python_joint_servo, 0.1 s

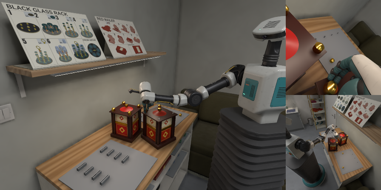R joints 60 -2 40 -38 -112 103, 589 -313 238, 0 0 -100, -36 -93 0, 29, tips 15 25 124, 24 68 125, 6 69 126, -10 40 66, -21 39 59. Torso joints 443. Base. Camera 775 729 724, -15 -93 -33, -99 15 0
arm.servo_j([1.047, -0.040, 0.700, -0.662, -1.949, 1.793])
arm.gripper.move(0.029)
arm.move_thumb(0.015, 0.025, 0.124)
arm.move_index(0.024, 0.068, 0.125)
arm.move_middle(0.006, 0.069, 0.126)
arm.move_ring(-0.010, 0.040, 0.066)
arm.move_little(-0.021, 0.039, 0.059)
torso.move(0.443)
base.move(0.000, 0.000, 0.000)

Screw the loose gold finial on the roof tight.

arm.servo_j([0.943, -0.047, 0.899, -0.705, -1.889, 1.543])
arm.move_middle(0.006, 0.068, 0.126)
arm.move_little(-0.021, 0.038, 0.059)
